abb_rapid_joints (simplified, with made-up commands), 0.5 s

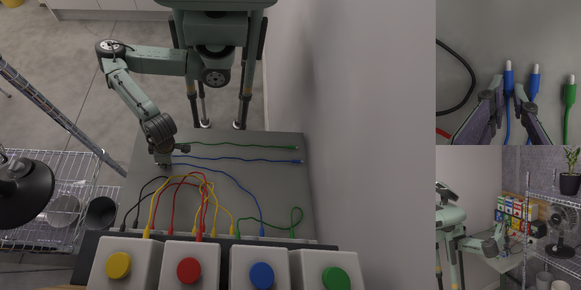R joints 89 101 -78 131 99 -97 129, 553 -169 21, 1 -16 -99, -100 -6 0, 12. Torso joints 571. Base. Camera 864 55 802, -45 -4 -89, -6 100 -2
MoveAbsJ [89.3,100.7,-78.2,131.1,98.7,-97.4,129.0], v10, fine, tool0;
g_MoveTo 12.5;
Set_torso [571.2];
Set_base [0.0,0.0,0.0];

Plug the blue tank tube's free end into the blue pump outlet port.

MoveAbsJ [86.7,107.2,-67.9,124.7,109.7,-103.0,128.2], v200, fine, tool0;
g_MoveTo 0.3;
Set_base [0.2,0.0,0.0];
